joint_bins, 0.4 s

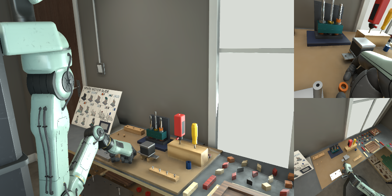R joints -33 -16 132 -26 -82 69, 447 156 10, 21 32 -93, 84 -55 0, 17, tips 23 30 129, 23 81 130, 8 52 90, -13 49 80. Torso joints 587. Base. Camera -233 -786 641, 66 71 -26, 72 -69 -6

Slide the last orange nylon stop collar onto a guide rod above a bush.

129 128 128 128 129 128 23 127 132 128 128 124 128 128 128 128 128 128 128 128 128 128 128
